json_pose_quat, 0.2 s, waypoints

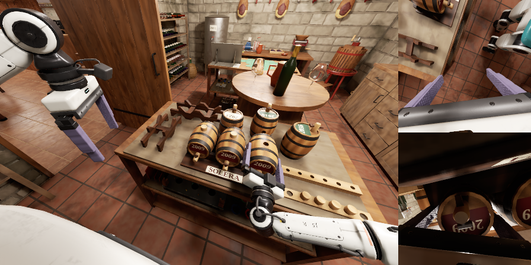R 575 -103 112, 100 0 0, 0 93 36, 128. L 320 389 271, 0 0 -100, -86 -50 0, 128. Base. Head 20 42. Camera 149 29 555, 70 25 -67, 34 -94 0
{"right": {"position": [0.575, -0.103, 0.112], "rotation": [0.696, 0.130, 0.694, 0.129], "gripper": 0.128}, "left": {"position": [0.320, 0.389, 0.271], "rotation": [0.000, -0.867, 0.499, 0.002], "gripper": 0.128}, "base": [0.000, 0.000, 0.000], "head": [0.349, 0.734]}

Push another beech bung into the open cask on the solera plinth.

{"right": {"position": [0.573, -0.104, 0.114]}}
